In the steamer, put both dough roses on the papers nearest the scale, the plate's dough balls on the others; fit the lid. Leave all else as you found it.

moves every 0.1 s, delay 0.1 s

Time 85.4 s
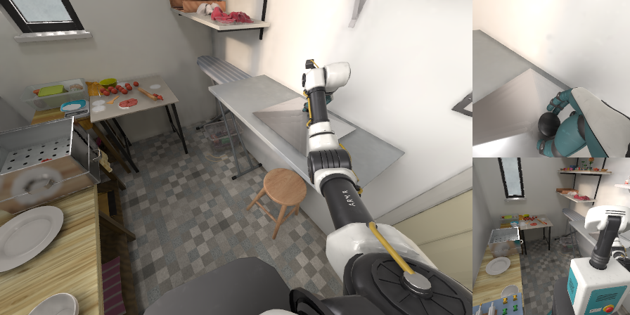C548 R591596419478595522571500571048t515514625i524579626m507578626r490540565l478539559e570585319 E478542

Rt500504500i500494500m500494500
Rt500505500i500493500m500494500
Ri500493500m500494500
Rt500500499i500493500m500494500
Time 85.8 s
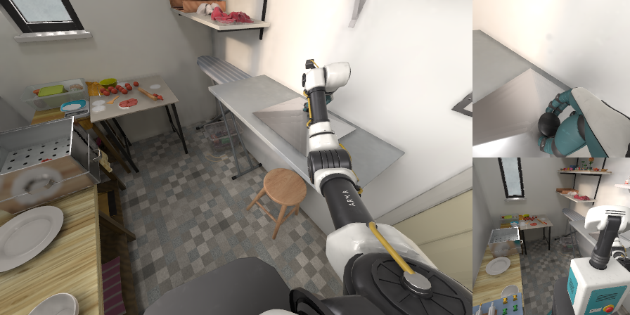C548 R591595419478595522571500571036t515519625i524571626m507570626r490540565l478539559e570585319 E478542

R499498498i500493500m500494500
Ri500498500m500494500
Ri500499499m500494500
Rm500494500
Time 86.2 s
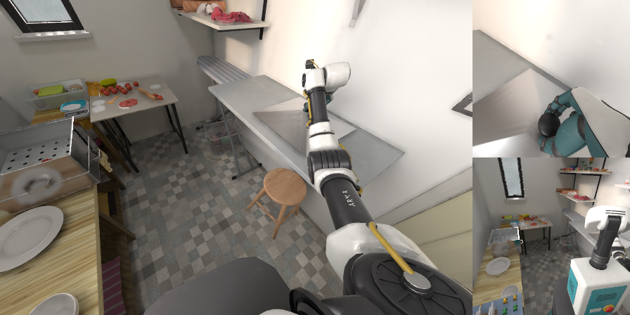C548 R591596418478595522571500571031t515518624i524567626m507562626r490540565l478539559e570585318 E478542

Rm500494499
Rm500494500
Rt500505500i499497499m499498499
Rt501510499i499495499m499498498r500501498l501500498
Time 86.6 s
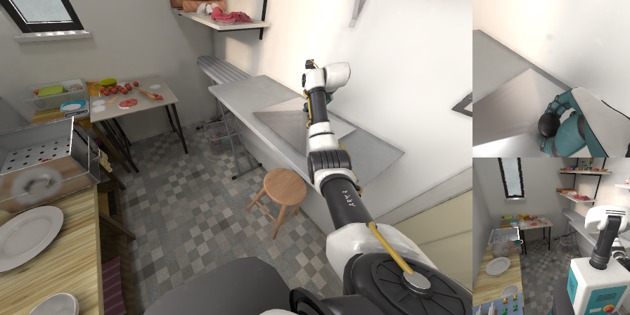C548 R591596418478595522571500571029t515518624i524567625m507557626r490540565l478539559e570585318 E478542

R499496498t501514498i499493499m499496497r500500497
R500493498l501501497
R500489498i499492498m500494498r499500497
R500484498l500500498
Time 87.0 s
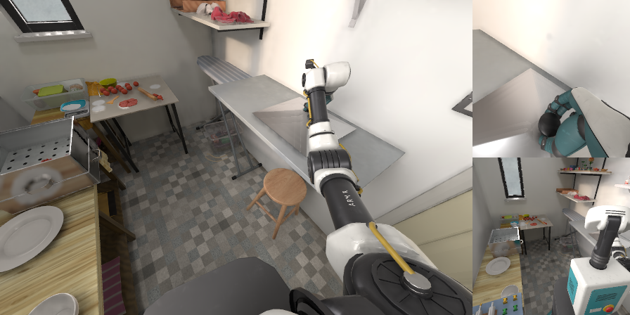C548 R591595418478595521571501571026t515520624i524566626m506557625r490540562l479540556e569585318 E478542

R499481497t501512498r500500497l500500498
R496479495
R493478494r500501497l500501498
R489480491
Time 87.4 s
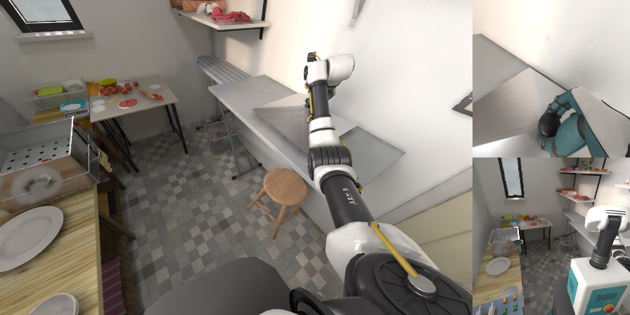C548 R590588417478595522571500571026t514520624i524566626m506557626r490540559l479540554e568582320 E478542

R486482489i499493498r500501498l500501498
R487485490500499500500
R491488493r500501498l500501498
R495492495
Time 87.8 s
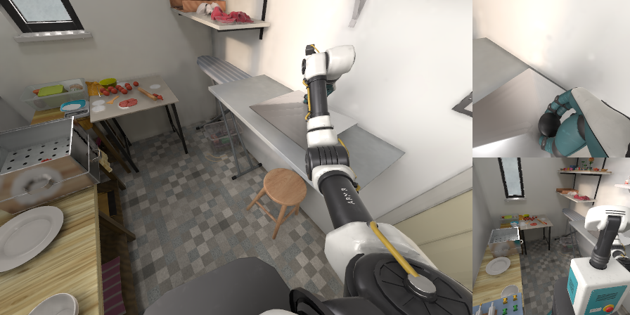C548 R585583414478595522570500571026t514520624i524565625m506557626r490541557l478541552e567583320 E478542

hold
Rt502513498r499501499
hold
hold
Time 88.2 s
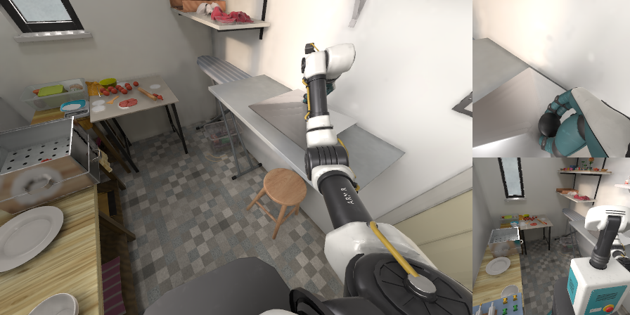C548 R585583414478595522570500571026t514520624i524566625m506557626r490542556l478542551e567583320 E478542

B501500502
B503498506
B505496512
B508494520
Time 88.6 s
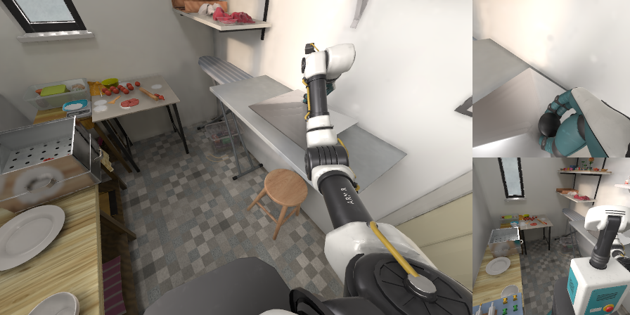C548 R585583414478595522570500571026t514520624i524566625m506557626r490543555l478542551e567583321 E478542

B512493527
B515491533
B517489539
B520487546
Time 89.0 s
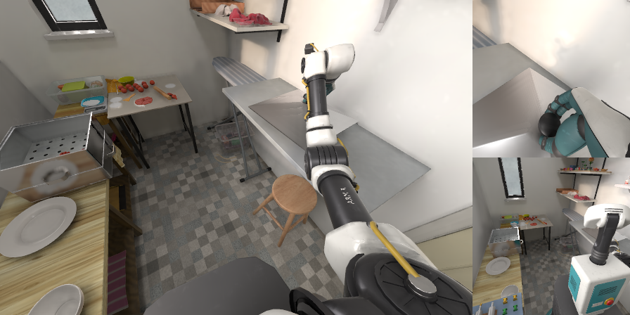C548 R585583414478595522570500571026t514520624i524566625m506557626r490543555l478542551e567583320 E478542

B522486551
B525485556
R499495498 B528484563
B529483566
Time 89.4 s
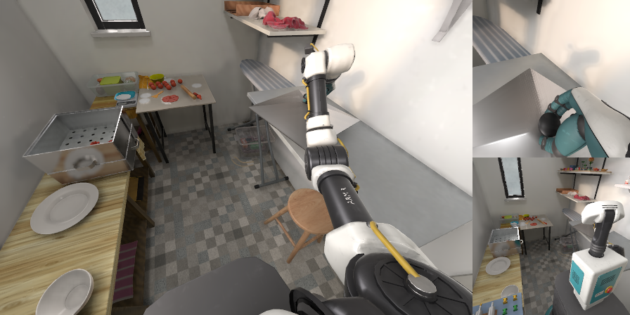C548 R585583414478595522570500571026t514520624i524566625m506557626r490543555l478542551e566583320 E478542

B531482571
B533481574
B535480578
B535479580
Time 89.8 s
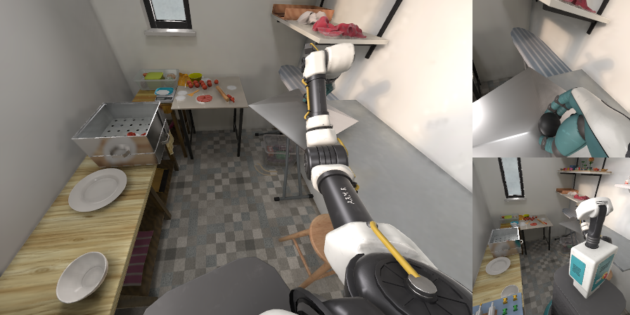C548 R585583414478595522570500571026t514520624i524566625m506557626r490543555l478542551e566583320 E478542

B537479583
B537479584
B538479584
B538478584
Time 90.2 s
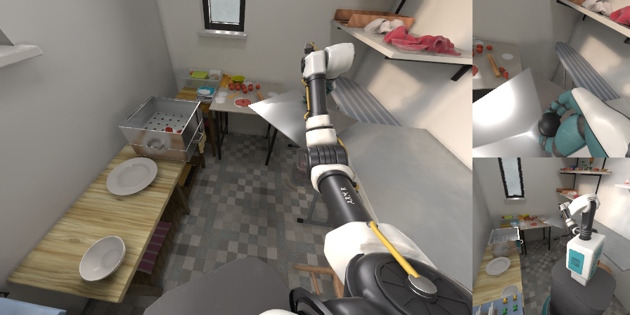C548 R584583414478595521570500571026t514520624i524566625m506557626r490543555l478542551e566583320 E478542

B537479583
B537479585
B537479584
B536479581
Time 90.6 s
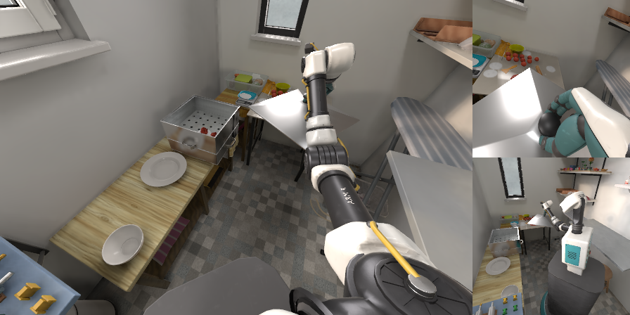C548 R584583414478595522570500571026t514520624i524566625m506557626r490543555l478542551e566583320 E478542

Rt503513498m500496498 B534480577
B533481575
B532481572
B530482568
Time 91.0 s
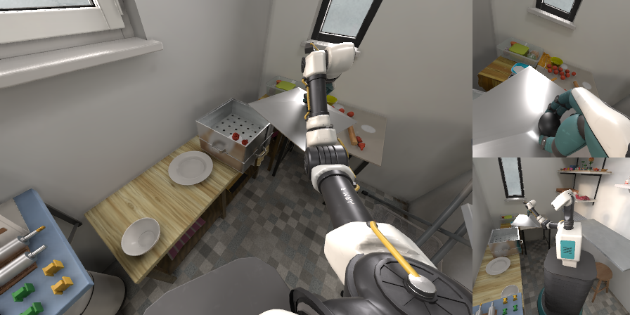C548 R585583414478595522570500571026t515520624i524566625m506557626r490543555l478542551e567583320 E478542

B528483564
B525485557
B523486552
B521488547
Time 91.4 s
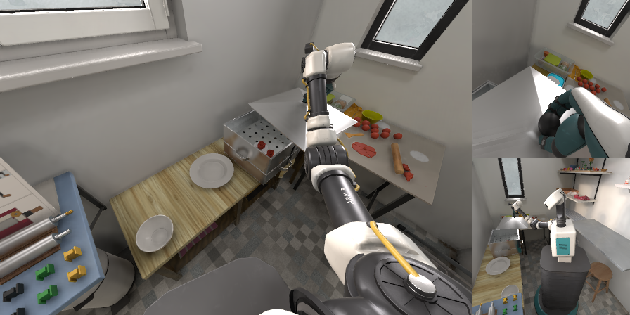C548 R585583414478595521570500571026t515520624i524566625m506557625r490543555l478542551e567583319 E478542

Rt501512498 B518489541
B515490535
B512492529
B510494523
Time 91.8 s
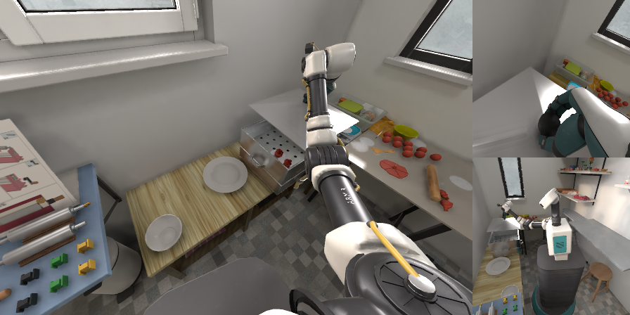C548 R585583414478595521570500571026t515520624i524566625m506557625r490543555l478542551e567583319 E478542

B507496515
B503497508
hold
hold
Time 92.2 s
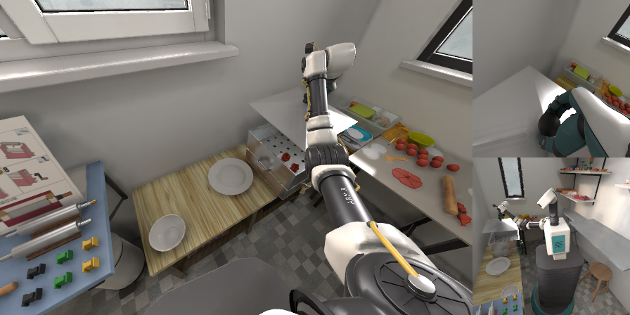C548 R585583414478595521570500571026t515520624i524566625m506557625r490543555l478542551e567583319 E478542

hold
hold
hold
R500502498
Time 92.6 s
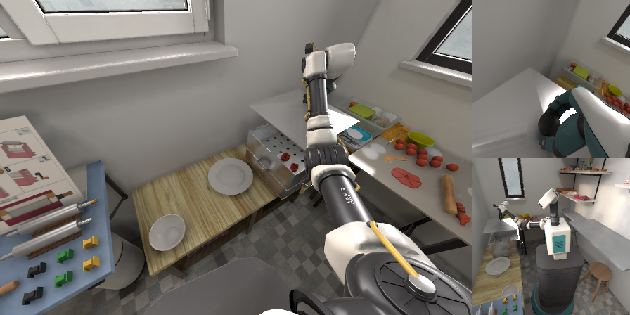C548 R585583414478595521570500571026t515520624i524566625m506557625r490543555l478542551e567583320 E478542

R501507498
R502516498
R503522498500501500500
R503529499
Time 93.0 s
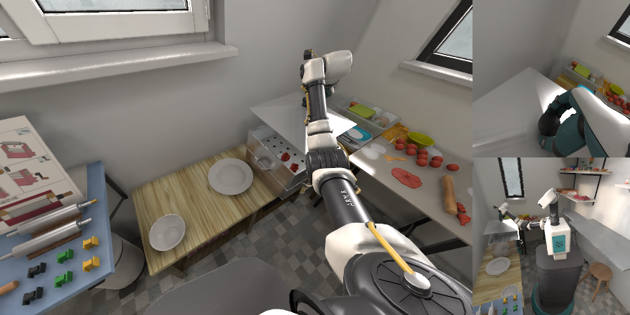C548 R586591414478595521570500571026t515520624i524566625m506557625r490543555l478542551e569587318 E478542

R503532499
R503534499500500501500
R503533499499501501500t500512498
R503530499
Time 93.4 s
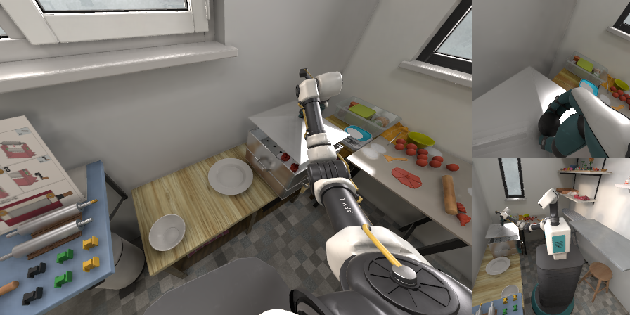C548 R587606415477595521571502570026t515520624i524566625m506557625r490543555l478542551e571594313 E478542

R502525499
R502516499
R501510498
R500503498
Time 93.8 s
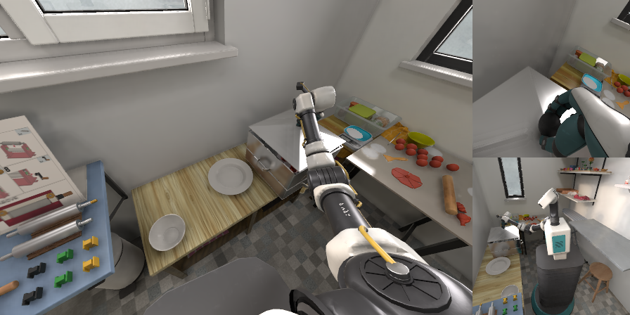C548 R588616415477595520571502570026t514520624i524566625m506557625r490543555l478542551e572597311 E478542

hold
hold
Rt502513498
hold
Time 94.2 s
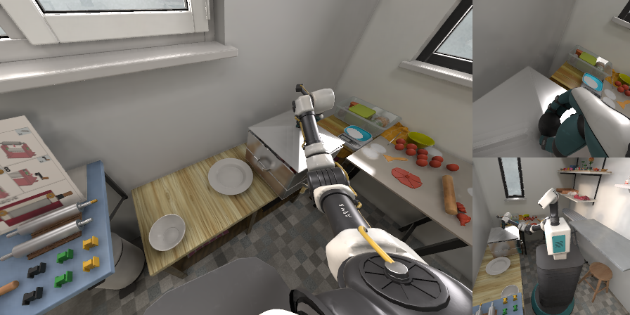C548 R588617415477595520571502570026t514521624i524566625m506557625r490543555l478542551e572598311 E478542

hold
R500498498500501500500
R500501498500502500500
R500503498500502500500
